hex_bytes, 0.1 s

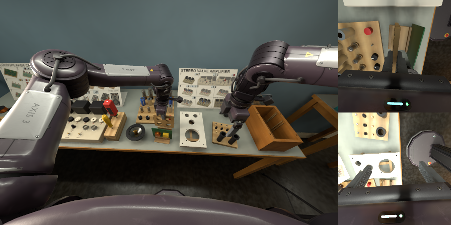R 246 408 284, 0 100 -1, -4 -1 -100, 110. L -33 528 409, 0 100 0, -16 0 -99, 8. Base. Head 3 50. Camera 1508, 0 77 64, 100 0 0

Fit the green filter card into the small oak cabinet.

7407E28247FA7F981D2547F48056E8800800800FFD800800800800800
